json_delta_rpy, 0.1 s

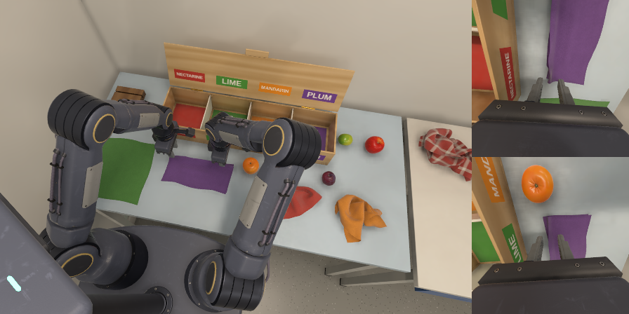R 461 -82 74, 1 0 -100, -100 1 -1, 30. L 462 107 73, 0 0 -100, -100 1 0, 30. Base. Camera 40 -208 1003, 42 8 -90, 18 -98 0

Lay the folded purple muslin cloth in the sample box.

{"right": {"position": {"x": -5.5, "y": 0.0, "z": 9.4}}, "left": {"position": {"x": -5.0, "y": -0.2, "z": 9.2}}}
